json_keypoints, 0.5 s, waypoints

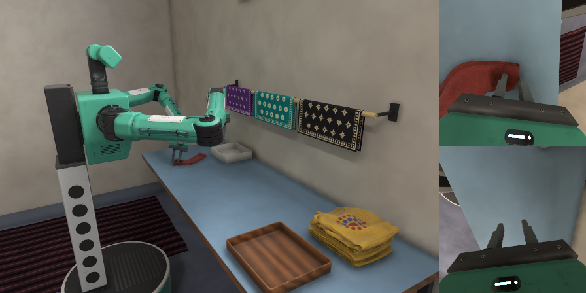R 544 -228 234, 1 1 -100, 100 1 1, 40. L 423 118 25, -25 13 -96, -84 46 28, 25. Base. Camera -67 -1464 637, 42 85 -31, 89 -45 -3
{"right": {"points": [542.9, -229.1, 353.6, 513.6, -227.9, 233.4, 573.8, -227.5, 233.8]}, "left": {"points": [452.6, 102.0, 140.0, 403.7, 128.0, 31.2, 441.5, 107.1, 18.5]}, "base": [0.0, 0.0, 0.000]}

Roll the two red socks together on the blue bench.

{"right": {"points": [543.5, -228.7, 353.5, 514.2, -227.5, 233.3, 574.3, -227.1, 233.7]}, "left": {"points": [462.3, 97.9, 132.6, 405.6, 127.5, 28.4, 443.6, 106.5, 12.1]}, "base": [0.0, 0.2, 0.000]}
